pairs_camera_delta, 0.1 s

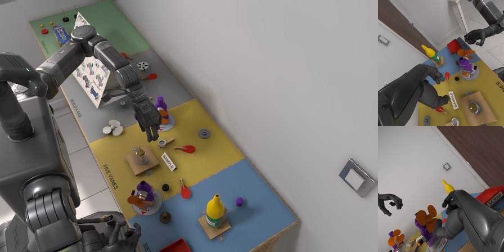R -197 327 1117, 32 -75 58, 86 -3 -50, 20, tips 17 22 106, 17 72 108, 6 44 74, -10 41 66, -21 39 59. L -152 28 1188, 0 64 77, -60 -62 51, 38, tips 15 -20 125, 23 -73 125, 6 -73 125, -10 -40 66, -22 -39 60. Base. Camera 1168, 0 -64 -77

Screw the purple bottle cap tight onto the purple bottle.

R: position x=+0 y=+0 z=+0 grip=+1 thumb thumb_x=+0 thumb_y=-1 thumb_z=+1 index index_x=+0 index_y=+1 index_z=+0 middle middle_x=+0 middle_y=+0 middle_z=+0 ring ring_x=+0 ring_y=+0 ring_z=-1 little little_x=+0 little_y=+0 little_z=+0 | L: position x=+0 y=+0 z=+0 grip=-1 thumb thumb_x=+0 thumb_y=+1 thumb_z=+0 index index_x=+0 index_y=+0 index_z=+0 middle middle_x=+0 middle_y=+0 middle_z=+0 ring ring_x=+0 ring_y=+0 ring_z=+0 little little_x=+0 little_y=+0 little_z=+0 | base forward=-6 left=+12 turn_left=-5.2
